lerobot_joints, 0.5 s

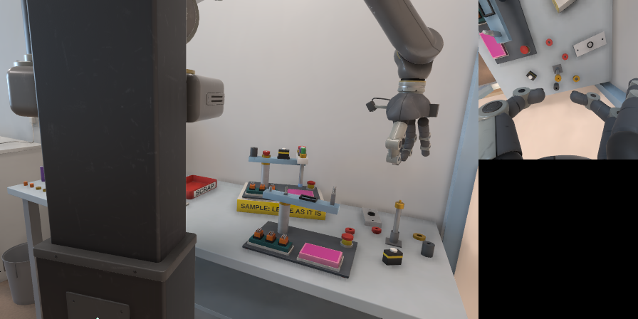R joints 55 45 -10 92 -2 50 -53, 347 -528 231, 2 -1 -100, 86 -51 2, 43, tips 0 -35 159, 30 124 157, 0 31 160, -30 125 157. Torso joints 914. Base. Camera -499 -290 385, 95 22 -21, 23 -97 4
{"j1.pos": 54.9, "j2.pos": 45.0, "j3.pos": -9.7, "j4.pos": 92.3, "j5.pos": -1.7, "j6.pos": 49.9, "j7.pos": -52.6, "grip.pos": 28, "thumb_x.pos": 0.0, "thumb_y.pos": -35.2, "thumb_z.pos": 159.0, "index_x.pos": 30.3, "index_y.pos": 124.4, "index_z.pos": 157.2, "middle_x.pos": 0.0, "middle_y.pos": 31.1, "middle_z.pos": 159.8, "ring_x.pos": -30.3, "ring_y.pos": 124.6, "ring_z.pos": 156.7, "t1.pos": 914.0, "forward.pos": 0.0, "left.pos": 0.0, "turn_left.pos": 0.0}

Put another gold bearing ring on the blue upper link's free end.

{"j1.pos": 59.9, "j2.pos": 62.6, "j3.pos": -3.6, "j4.pos": 72.6, "j5.pos": -7.3, "j6.pos": 51.3, "j7.pos": -70.8, "grip.pos": 25, "thumb_x.pos": 0.0, "thumb_y.pos": -33.6, "thumb_z.pos": 158.1, "index_x.pos": 30.3, "index_y.pos": 124.7, "index_z.pos": 157.3, "middle_x.pos": 0.0, "middle_y.pos": 31.4, "middle_z.pos": 160.5, "ring_x.pos": -30.3, "ring_y.pos": 125.1, "ring_z.pos": 156.9, "t1.pos": 913.9, "forward.pos": 0.2, "left.pos": 0.0, "turn_left.pos": 0.0}
